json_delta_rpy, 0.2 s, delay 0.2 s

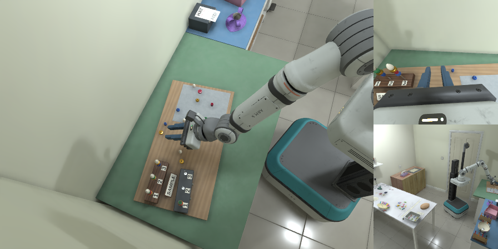R 556 557 103, 72 43 -54, 51 -86 0, 25. Camera 275 721 900, 30 -26 -92, -73 -68 -5

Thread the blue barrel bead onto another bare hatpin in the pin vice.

{"arm": {"position": {"x": 15.6, "y": -9.0, "z": -12.2}, "rotation": {"roll": 0.0, "pitch": 0.0, "yaw": -0.2}}}
